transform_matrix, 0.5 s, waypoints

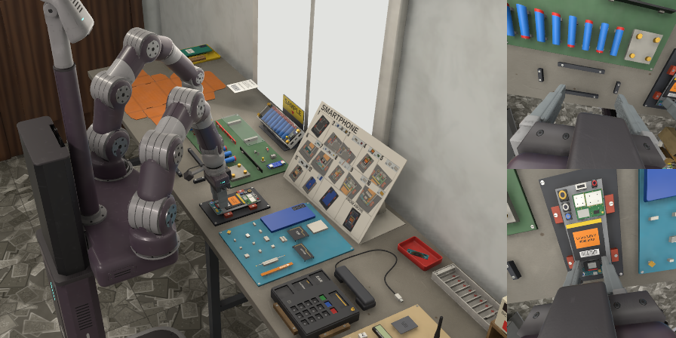R 371 75 39, 10 0 -99, 1 -100 0, 38. L 407 349 134, 0 0 -100, 0 -100 0, 94. Base. Camera -323 -1472 1354, 38 72 -58, 89 -46 0
right matrix: 0.995 0.010 0.104 0.371 0.010 -1.000 -0.002 0.075 0.104 0.003 -0.995 0.039; gripper: 0.038
left matrix: 1.000 0.000 -0.002 0.407 0.000 -1.000 0.000 0.349 -0.002 0.000 -1.000 0.134; gripper: 0.094
base: 0.000 0.000 0.000

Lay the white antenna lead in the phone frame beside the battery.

right matrix: 0.995 0.010 0.095 0.373 0.010 -1.000 0.001 0.052 0.095 0.000 -0.995 0.061; gripper: 0.004
left matrix: 1.000 0.000 -0.002 0.407 0.000 -1.000 0.001 0.349 -0.002 -0.001 -1.000 0.134
